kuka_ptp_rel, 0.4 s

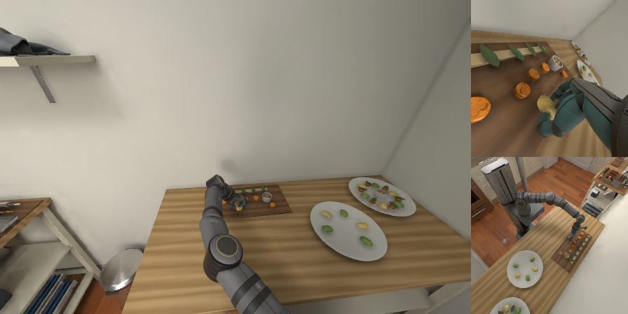R joints -45 82 -75 49 36 78 85, 607 82 33, 0 0 -100, 16 -99 0, 14, tips 14 20 90, 15 56 91, 5 37 59. Torso joints 533. Base. Camera 30 151 688, 85 -8 -52, -9 -100 0

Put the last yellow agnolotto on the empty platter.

PTP_REL {A1 -8.75, A2 -18.13, A3 4.78, A4 38.54, A5 1.11, A6 -35.72, A7 -39.08}
GRIP(11.3)
SET_thumb({thumb_x 0.0, thumb_y 1.1, thumb_z 0.2})
